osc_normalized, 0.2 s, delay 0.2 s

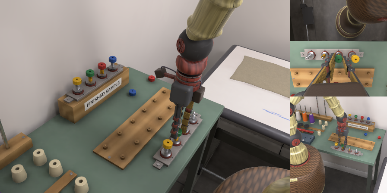R 366 -209 65, 0 0 -100, -7 100 0, 26. Camera 147 349 623, 42 -68 -60, -82 -57 7

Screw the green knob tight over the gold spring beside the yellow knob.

[0.001, -0.003, 0.000, 0.004, -0.004, -0.056, 0.37]
